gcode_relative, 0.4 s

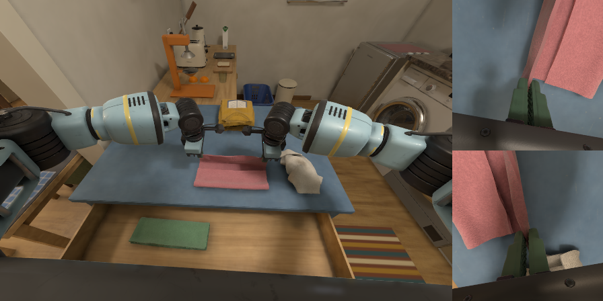R 564 -124 874, 16 0 -99, 99 -1 16, 6. L 570 126 876, 17 -1 -99, -99 0 -17, 3. Base. Head 3 48. Camera 182 4 1333, 67 3 -74, 5 -100 0

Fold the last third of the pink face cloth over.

T1 G91 G1 X-22.9 Y0.5 Z1.8 A-0.2 B-4.7 C0.2 S6.8
T2 G91 G1 X-23.6 Y0.5 Z1.6 A0.2 B-4.2 C0.0 S5.4
